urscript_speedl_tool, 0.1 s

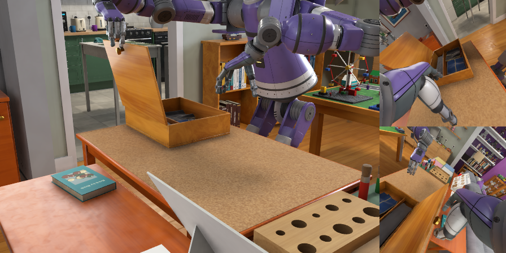R -244 113 1293, 0 100 0, 57 0 -82, 33, tips 15 14 124, 15 80 125, 6 44 74, -10 40 66. L 156 261 1209, 0 100 0, 81 0 -58, 96, tips 15 12 123, 21 -104 125, 4 -106 125, -13 -107 122. Base. Camera 1239, 0 30 95, 100 1 0

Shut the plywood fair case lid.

speedl(in_tool([0.001, -0.002, 0.025, 0.00, 0.00, 0.00]), a=5) # right
rq_move(166) # right
set_thumb([0.000, 0.000, 0.000]) # right
set_index([0.000, 0.000, 0.000]) # right
set_middle([0.000, 0.000, 0.000]) # right
set_ring([0.000, 0.000, 0.000]) # right
speedl(in_tool([0.000, 0.000, 0.000, 0.00, 0.00, 0.00]), a=5) # left
rq_move(0) # left
set_thumb([0.000, 0.000, 0.000]) # left
set_index([0.000, 0.000, 0.000]) # left
set_middle([0.000, 0.000, 0.000]) # left
set_ring([0.000, 0.000, 0.000]) # left
set_base([0.000, 0.000, 0.00])
